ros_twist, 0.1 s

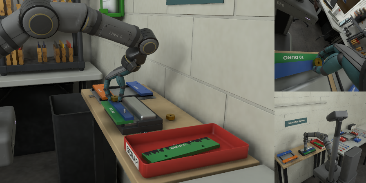R 497 43 62, 0 0 -100, -68 74 0, 19, tips 12 24 104, 21 56 105, 5 55 105. Base. Camera 245 -834 342, 34 90 -27, 94 -35 0

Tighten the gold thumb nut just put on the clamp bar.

twist: {linear: {x: 0.008, y: 0.000, z: 0.001}, angular: {x: -0.01, y: 0.00, z: -1.98}}
gripper: {position: 0.004}
thumb: {thumb_x: 0.000, thumb_y: 0.000, thumb_z: 0.000}
index: {index_x: 0.000, index_y: 0.000, index_z: 0.000}
middle: {middle_x: 0.000, middle_y: 0.000, middle_z: 0.000}
cmd_vel: {linear: {x: 0.000, y: 0.000}, angular: {z: 0.00}}
